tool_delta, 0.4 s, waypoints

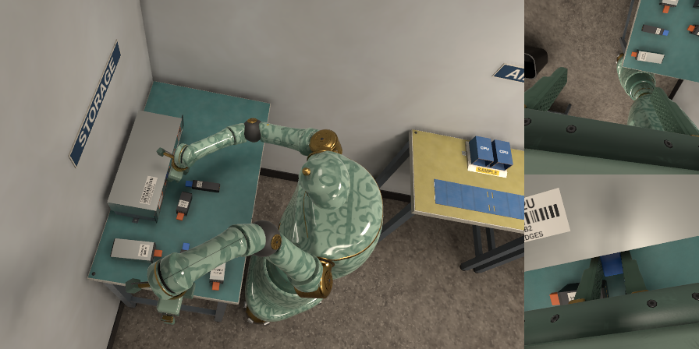R -178 1548 751, -34 94 4, 14 1 99, 25. L -75 1044 184, 0 100 0, 15 0 99, 110. Base. Camera 1654, 11 89 45, 99 -13 0

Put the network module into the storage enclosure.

R499499498500501500523 L499500500 B500500500
